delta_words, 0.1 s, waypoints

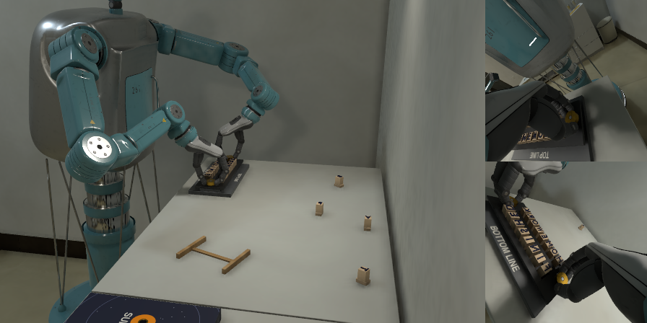R -91 522 1372, 3 100 1, 99 -3 14, 19, tips 15 30 123, 24 64 125, 6 62 124. L -43 521 1590, -4 100 -1, 98 4 22, 18, tips 15 -29 124, 24 -63 125, 7 -61 124. Base. Camera 564, 0 32 95, 100 0 0

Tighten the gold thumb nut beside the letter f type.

R down 1 near 1 cw 12 close 15t503529489i498485495m500487495 L cw 12 close 14t503473490i496517494m499511496 B500500500
